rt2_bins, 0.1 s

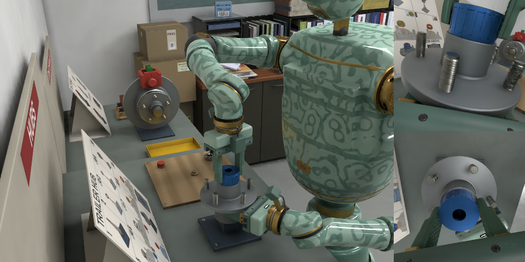R 444 58 166, 0 1 -100, -99 -14 0, 53. L 443 60 86, 43 -90 -3, -90 -43 0, 65. Base. Camera 862 765 664, -39 -82 -42, -90 44 -4

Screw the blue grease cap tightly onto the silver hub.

0 128 128 128 128 129 128 94 128 128 128 128 128 128 127 128 128 128
